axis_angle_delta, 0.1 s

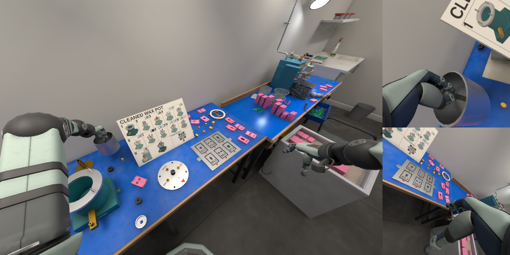R 443 -364 1076, -1 -2 -100, 99 16 -1, 81, tips 13 -10 103, 18 89 104, 3 90 105, -11 90 102. L 586 537 968, 1 0 -100, -95 -32 -1, 2, tips 14 -31 104, 20 -42 105, 5 -48 106, -9 -34 49. Base. Camera 139 7 1502, 74 6 -67, 8 -100 0

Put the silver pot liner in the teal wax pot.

right position: 0.0 0.0 0.0
left position: -3.7 -0.8 3.7; rotation: -0.02 0.21 -0.98 2.6; gripper: 0.0; thumb: 0.0 -1.0 -0.4; index: -0.1 0.4 -0.1; middle: 0.0 0.9 -0.4; ring: 0.0 -0.1 -0.2
base: 0.0 0.0 0.0
